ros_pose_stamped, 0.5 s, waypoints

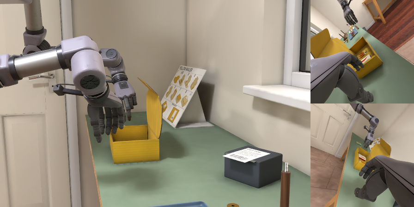R 316 -167 946, 2 15 -99, 17 97 15, 35, tips 15 22 124, 23 72 125, 5 72 125, -13 72 122, -34 73 109. L 346 306 902, 13 4 -99, -24 97 0, 74, tips 15 -2 124, 25 -91 125, 5 -91 125, -11 -40 66, -27 -38 60. Base. Camera 444 -1125 1180, 2 99 -16, 100 -2 -1
right_pose: {position: {x: 0.3160, y: -0.1675, z: 0.9462}, orientation: {x: 0.085, y: 0.994, z: 0.074, w: 0.004}}
right_gripper: {position: 0.0354}
right_thumb: {thumb_x: 0.0150, thumb_y: 0.0218, thumb_z: 0.1242}
right_index: {index_x: 0.0227, index_y: 0.0722, index_z: 0.1254}
right_middle: {middle_x: 0.0050, middle_y: 0.0722, middle_z: 0.1251}
right_ring: {ring_x: -0.0130, ring_y: 0.0722, ring_z: 0.1219}
right_little: {little_x: -0.0335, little_y: 0.0731, little_z: 0.1094}
left_pose: {position: {x: 0.3461, y: 0.3057, z: 0.9020}, orientation: {x: -0.123, y: 0.990, z: 0.010, w: 0.068}}
left_gripper: {position: 0.0743}
left_thumb: {thumb_x: 0.0146, thumb_y: -0.0021, thumb_z: 0.1244}
left_index: {index_x: 0.0245, index_y: -0.0913, index_z: 0.1255}
left_middle: {middle_x: 0.0050, middle_y: -0.0914, middle_z: 0.1254}
left_ring: {ring_x: -0.0113, ring_y: -0.0398, ring_z: 0.0659}
left_little: {little_x: -0.0271, little_y: -0.0377, little_z: 0.0595}
base: {forward: 0.0000, left: 0.0000, turn_left: 0.000}

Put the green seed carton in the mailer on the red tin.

right_pose: {position: {x: 0.3162, y: -0.1677, z: 0.9462}, orientation: {x: 0.085, y: 0.994, z: 0.074, w: 0.004}}
right_gripper: {position: 0.0353}
right_thumb: {thumb_x: 0.0150, thumb_y: 0.0217, thumb_z: 0.1242}
right_index: {index_x: 0.0227, index_y: 0.0723, index_z: 0.1254}
right_middle: {middle_x: 0.0050, middle_y: 0.0721, middle_z: 0.1255}
right_ring: {ring_x: -0.0128, ring_y: 0.0724, ring_z: 0.1220}
right_little: {little_x: -0.0339, little_y: 0.0732, little_z: 0.1094}
left_pose: {position: {x: 0.3150, y: 0.4999, z: 0.8655}, orientation: {x: -0.201, y: 0.977, z: 0.014, w: 0.067}}
left_thumb: {thumb_x: 0.0147, thumb_y: -0.0018, thumb_z: 0.1244}
left_index: {index_x: 0.0241, index_y: -0.0908, index_z: 0.1254}
left_middle: {middle_x: 0.0050, middle_y: -0.0916, middle_z: 0.1254}
left_ring: {ring_x: -0.0115, ring_y: -0.0397, ring_z: 0.0654}
left_little: {little_x: -0.0274, little_y: -0.0377, little_z: 0.0587}
base: {forward: -0.0001, left: -0.0001, turn_left: 0.000}
